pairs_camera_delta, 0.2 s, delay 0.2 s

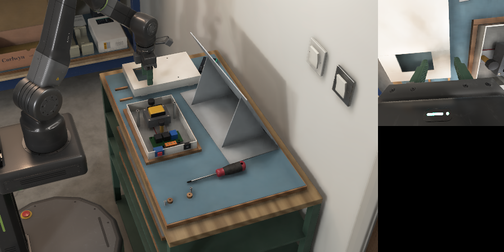R -157 -185 2136, -1 75 66, 34 62 -71, 57. Base. Camera 1370, 1 -75 -66

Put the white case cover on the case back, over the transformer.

position x=+1 y=+27 z=+24 rotation rx=+0.2 ry=-0.4 rz=+0.0 | base forward=+0 left=+0 turn_left=+0.0
